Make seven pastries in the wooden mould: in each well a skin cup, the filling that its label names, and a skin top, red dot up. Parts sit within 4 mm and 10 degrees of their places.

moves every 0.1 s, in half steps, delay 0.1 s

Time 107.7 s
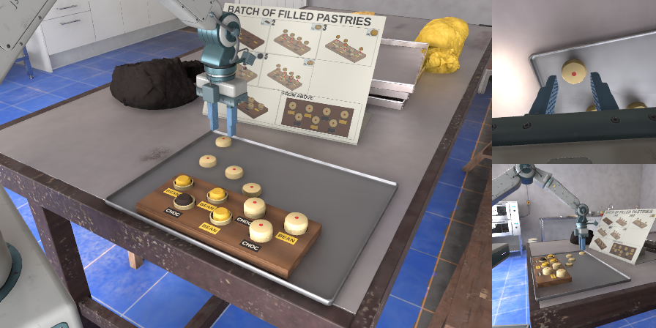C531 R488611466500600500578500437043e440503411

R502536501
R500528500
R501516498
R500508500
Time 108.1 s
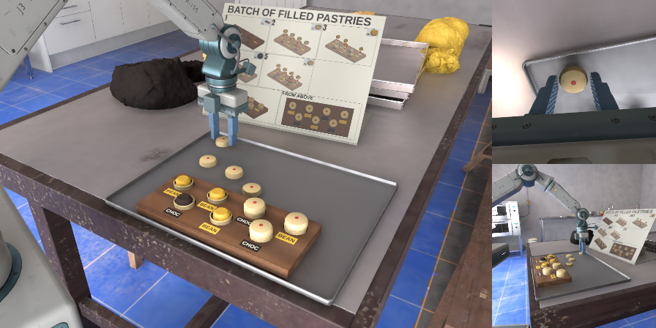C531 R488617466500600500578500437043e442507413

R500500500
R498500499500500500497
R500500500500500500496
R500500500
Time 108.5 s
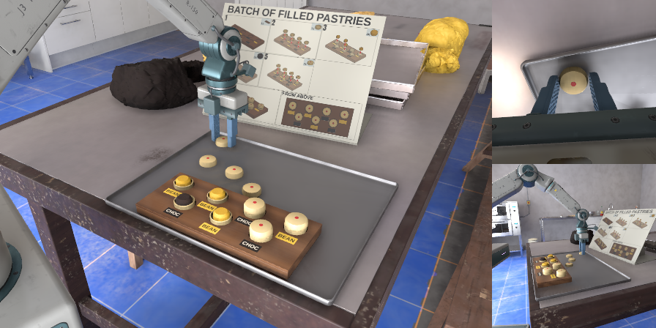C531 R488618466500600500578500437039e442507413

R500500500500500500497
hold
hold
hold
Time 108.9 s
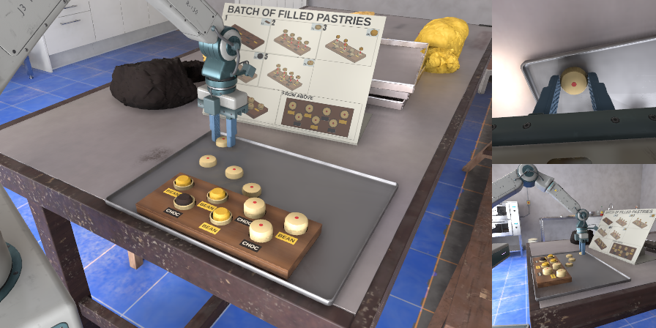C531 R488618467500600499578500437036e442507413

hold
R500484500
R499468496
R493454477
R485456451
R476460428
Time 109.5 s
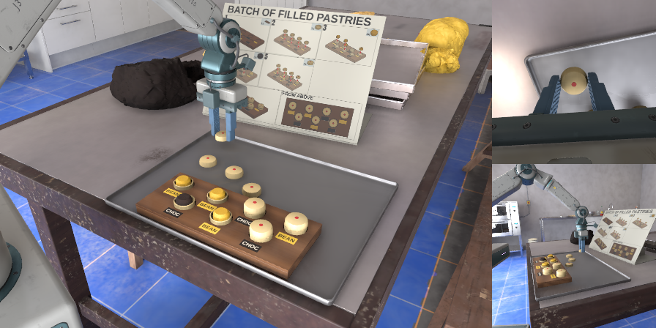C531 R487613465500600500578500437036e441503411

R472466414
R471474405500500500500
R470482403
R468488402
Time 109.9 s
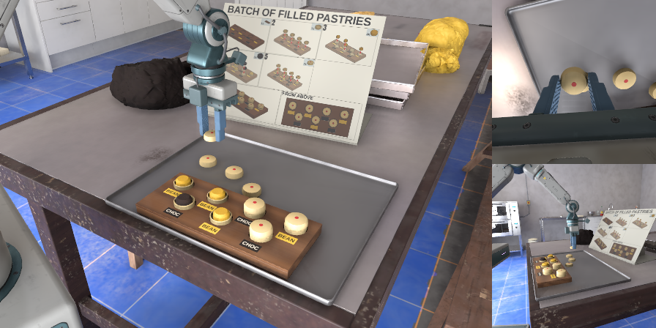C531 R482606449500600500578500437036e436490400

R468492402
R470496403
R470502407
R474508421
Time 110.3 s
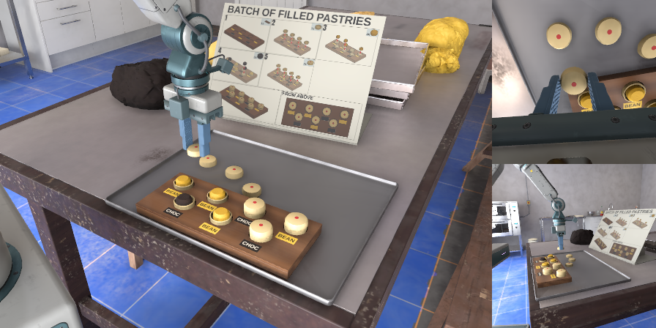C531 R475604429500600500578500437036e433480389

R480510440
R488508466
hold
hold
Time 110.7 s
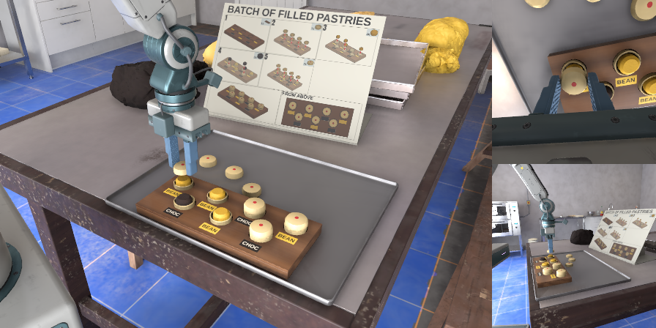C531 R470606417500600500578500437036e432476382

hold
hold
R500512500
R500526500
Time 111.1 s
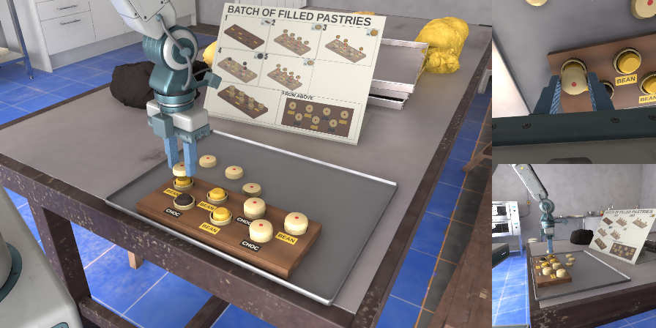C531 R470606417500600500578500437036e432476382

R500530500
R500524500
R500512500
R500506500500500500507
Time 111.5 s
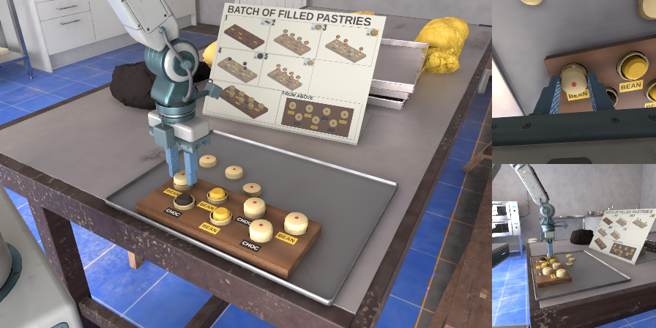C531 R470611417500600500577500437036e434479386

hold
hold
hold
R500496500e493498502
R500484500e487492495
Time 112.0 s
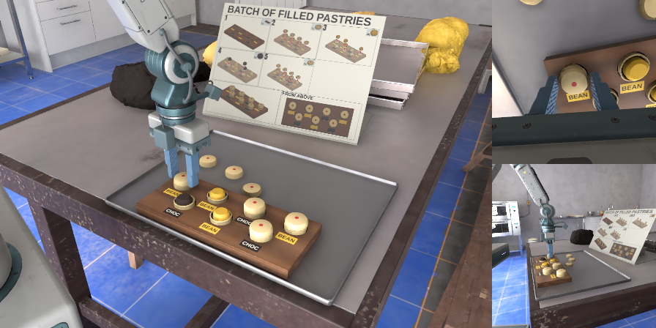C531 R470611417500600500577500437043e434479386

R501472504
R509472524
R517482548
R524496572
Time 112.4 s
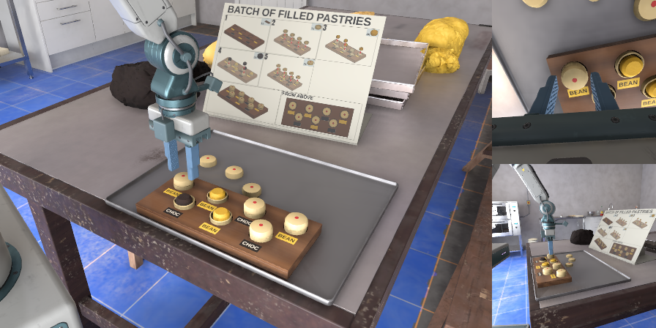C531 R471607418500600500577500437043e432478385

R527504581
R526510583
R526516579
R522520567
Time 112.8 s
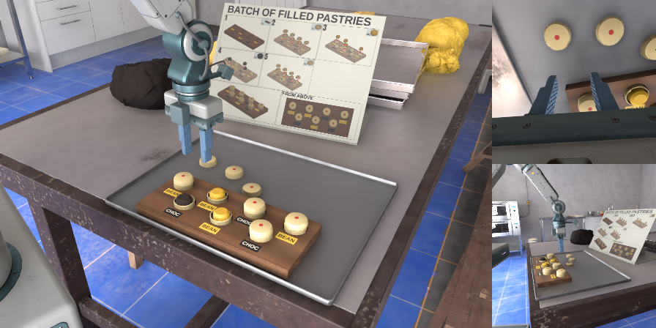C531 R476607433500600499577500437043e434483393

R517520550
R510512527
R503504510
hold
